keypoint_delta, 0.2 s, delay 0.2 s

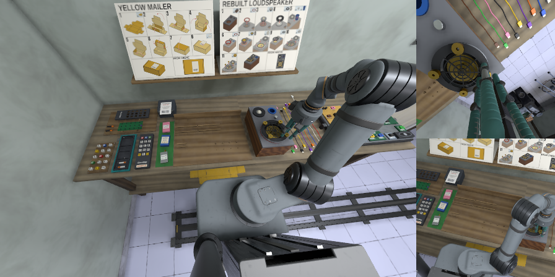R 426 622 412, 0 100 -1, 99 0 11, 35. Base. Camera 1613, 0 85 53, 100 0 0

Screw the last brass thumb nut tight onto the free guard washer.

R500500499526500462475500542 B500500500
